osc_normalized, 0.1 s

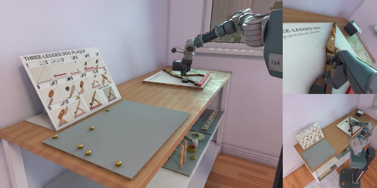R 63 -762 43, 4 16 -99, -22 -96 -16, 10, tips 18 28 107, 18 63 106, 7 44 74, -10 41 66, -22 38 59. Base. Camera 702 527 368, -25 -92 -31, -97 26 0

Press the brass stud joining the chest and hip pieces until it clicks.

[0.000, 0.000, 0.000, 0.000, 0.000, 0.000, 0.76, 0.000, 0.000, 0.000, 0.000, 0.000, 0.000, 0.000, 0.000, 0.000, 0.000, 0.000, 0.000, 0.000, 0.000, 0.000, 0.000, 0.000, 0.000]
